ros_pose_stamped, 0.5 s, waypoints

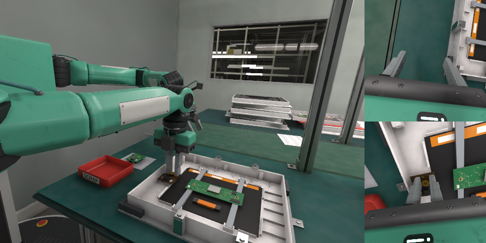R 649 11 34, 0 0 -100, 95 -32 0, 17. L 689 219 99, 51 -14 -85, -26 -96 0, 76. Base. Camera 745 -466 308, -15 96 -25, 98 17 5
right_pose: {position: {x: 0.6489, y: 0.0107, z: 0.0345}, orientation: {x: -0.811, y: -0.585, z: 0.000, w: 0.002}}
right_gripper: {position: 0.0167}
left_pose: {position: {x: 0.6891, y: 0.2194, z: 0.0992}, orientation: {x: 0.952, y: -0.127, z: 0.274, w: 0.039}}
left_gripper: {position: 0.0755}
base: {forward: 0.0000, left: 0.0000, turn_left: 0.000}

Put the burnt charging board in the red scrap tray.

right_pose: {position: {x: 0.6424, y: -0.0015, z: 0.0348}, orientation: {x: -0.845, y: -0.534, z: 0.001, w: 0.002}}
left_pose: {position: {x: 0.6891, y: 0.2191, z: 0.0994}, orientation: {x: 0.952, y: -0.127, z: 0.274, w: 0.039}}
